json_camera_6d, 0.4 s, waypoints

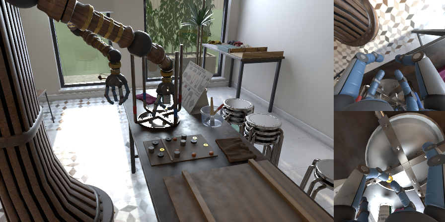R -2 -14 1558, 0 92 40, -78 -26 57, 14, tips 0 -16 162, 121 0 174, 0 17 162, -127 0 172. L -310 -65 1571, 0 91 40, -51 -35 78, 52, tips 0 36 179, 36 0 179, 0 -35 179, -36 0 179. Base. Camera 685, 1 -92 -40
{"right": {"position": [-0.002, -0.014, 1.558], "rotation": [-0.629, 0.312, -0.712, -0.778, -0.256, 0.574], "gripper": 0.014, "thumb": [0.000, -0.016, 0.162], "index": [0.121, 0.000, 0.174], "middle": [0.000, 0.017, 0.162], "ring": [-0.127, 0.000, 0.172]}, "left": {"position": [-0.310, -0.065, 1.571], "rotation": [-0.858, 0.205, -0.470, -0.513, -0.348, 0.785], "gripper": 0.052, "thumb": [0.000, 0.036, 0.179], "index": [0.036, 0.000, 0.179], "middle": [0.000, -0.035, 0.179], "ring": [-0.036, 0.000, 0.179]}, "base": [0.000, 0.000, 0.000]}

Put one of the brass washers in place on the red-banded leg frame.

{"right": {"position": [-0.002, -0.001, 1.565], "rotation": [-0.629, 0.311, -0.713, -0.778, -0.256, 0.574], "gripper": 0.000, "thumb": [0.000, -0.014, 0.161], "index": [0.121, 0.000, 0.174], "middle": [0.000, 0.013, 0.160], "ring": [-0.133, 0.000, 0.168]}, "left": {"position": [-0.310, -0.065, 1.571], "rotation": [-0.858, 0.205, -0.470, -0.513, -0.348, 0.784], "gripper": 0.052, "thumb": [0.000, 0.036, 0.179], "index": [0.036, 0.000, 0.179], "middle": [0.000, -0.036, 0.179], "ring": [-0.035, 0.000, 0.179]}, "base": [0.000, 0.000, 0.000]}
